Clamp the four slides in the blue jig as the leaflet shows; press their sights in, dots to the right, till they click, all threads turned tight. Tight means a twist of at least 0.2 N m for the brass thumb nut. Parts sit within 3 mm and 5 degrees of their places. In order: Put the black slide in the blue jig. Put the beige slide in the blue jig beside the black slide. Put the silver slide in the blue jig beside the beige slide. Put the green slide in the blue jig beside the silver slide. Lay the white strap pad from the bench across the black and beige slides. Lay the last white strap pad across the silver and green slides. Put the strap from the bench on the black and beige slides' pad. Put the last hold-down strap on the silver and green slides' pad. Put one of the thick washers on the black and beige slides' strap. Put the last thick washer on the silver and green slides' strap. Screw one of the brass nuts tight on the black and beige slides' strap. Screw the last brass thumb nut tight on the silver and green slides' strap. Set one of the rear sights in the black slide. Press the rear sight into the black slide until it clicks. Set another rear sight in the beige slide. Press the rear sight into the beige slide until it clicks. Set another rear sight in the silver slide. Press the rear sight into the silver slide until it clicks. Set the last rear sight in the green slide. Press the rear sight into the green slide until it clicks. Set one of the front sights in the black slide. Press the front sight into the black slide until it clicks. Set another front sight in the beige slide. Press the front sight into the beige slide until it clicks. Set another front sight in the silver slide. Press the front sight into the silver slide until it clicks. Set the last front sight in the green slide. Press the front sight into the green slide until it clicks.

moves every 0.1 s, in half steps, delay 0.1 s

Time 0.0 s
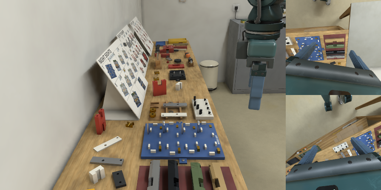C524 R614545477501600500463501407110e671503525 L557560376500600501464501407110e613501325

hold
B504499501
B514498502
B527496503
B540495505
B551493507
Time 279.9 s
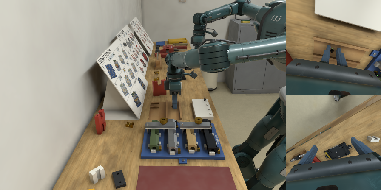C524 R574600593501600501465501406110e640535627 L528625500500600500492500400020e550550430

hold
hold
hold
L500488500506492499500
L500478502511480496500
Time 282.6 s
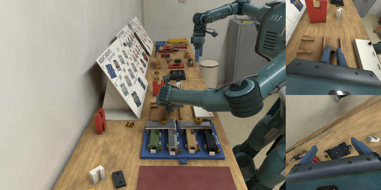C524 R574600593501600501465501406110e640535627 L526626502518557580597501478020e564573403

hold
hold
L500500502500500500497
L500500502500500500496
hold
L500500500500500500497
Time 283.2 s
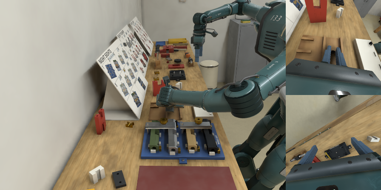C524 R574600593501600501465501406110e640535627 L526626502518557580597501478016e564573403

hold
L500500500500500500497
hold
hold
L500500500500500500496
L500500500500500500509
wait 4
L500488500
L500474498498500500500
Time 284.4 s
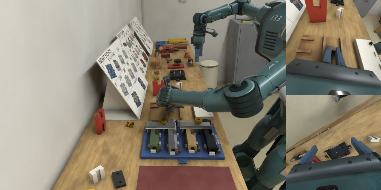C524 R574600593501600501465501406110e640535627 L526625502518557580597501478013e564573403

L501474496486500502500
L505482495474500502500
L507490493462498504500
L507496491457498507500e473434519
L506498489455496508500
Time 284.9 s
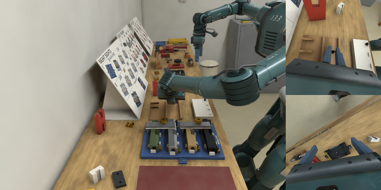C524 R574600593501600501465501406110e640535627 L527621500515576563598499479013e559561404

L506496487455496508500
L506496487455496508500
L504496487455496508500
L504496487455496508500
L504498485455496508500
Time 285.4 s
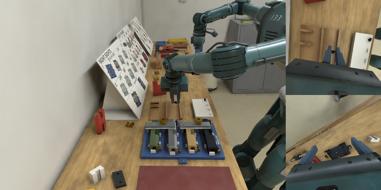C524 R574600593501600501465501406110e640535627 L529620497507596527599497483013e553547415

L506500485455496508500
L506504487455496508500
L506506487455496508500
L506508487455496508500
L508508486455496508500e496486582
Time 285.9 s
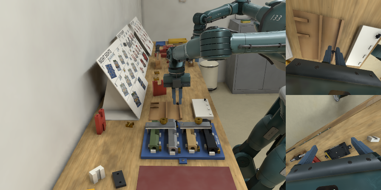C524 R574600593501600501465501406110e640535627 L531621493500598482599498488013e550541433

L508506486455496508500e500490583
L506504487455498508500
L506506487457498507500
L506506489461498507500
L505502491466498506500
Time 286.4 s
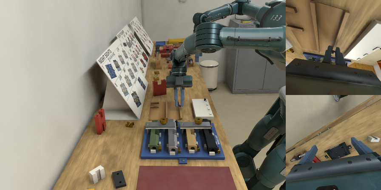C524 R574600593501600501465501406110e640535627 L532622490496585448600500491013e551541453

L503500495480498503500
hold
hold
hold
L502510500
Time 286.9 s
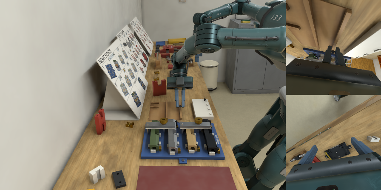C524 R574600593501600501465501406110e640535627 L533622490495580441600500492013e552542457

L502518500500500498500
L502520500
L500514500
L500508500
hold
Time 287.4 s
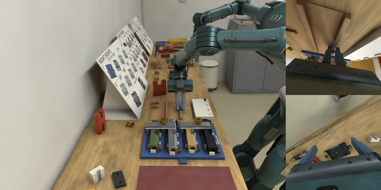C524 R574600593501600501465501406110e640535627 L533626490496580440600500492013e552545458

hold
L500500500500502500510
L500500500500502500507
L500500500500500500500
hold
hold
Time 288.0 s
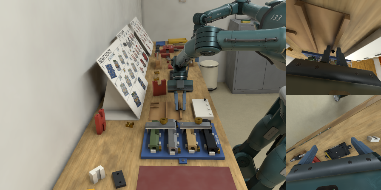C524 R574600593501600501465501406110e640535627 L533626490495580441600500491020e552545458

hold
L500486500
L500474500506500499500
L500476498526498500500
L499486494548498498500
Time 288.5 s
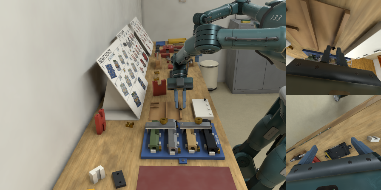C524 R574600594501600501465501406110e640535627 L533622490496585447600500492020e551541453

L499492492566498495500
L501492496578498493500
L502496498582498494500
L502502498582498494500
L500508498580498492500e551546357
